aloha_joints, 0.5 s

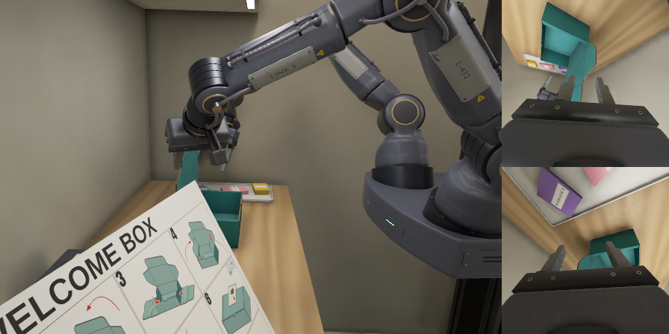R joints 14 41 -4 80 1 42 -85, 592 -307 929, 26 23 -94, -89 43 -14, 79. L joints -6 46 -4 73 31 50 -87, 626 55 1028, 22 -65 -73, 94 34 -2, 40. Torso joints 551. Base. Camera 559 813 1222, -8 -96 -26, -100 7 4
[-0.099, 0.800, -0.066, 1.279, 0.536, 0.876, -1.515, 0.37, 0.238, 0.724, -0.065, 1.402, 0.025, 0.727, -1.486, 0.71, 0.551, 0.000, 0.000, 0.000]

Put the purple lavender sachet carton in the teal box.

[0.017, 1.102, 0.003, 0.834, 0.518, 1.274, -1.763, 0.37, 0.308, 0.891, -0.010, 1.085, -0.085, 1.013, -1.805, 0.71, 0.551, 0.000, 0.000, 0.000]
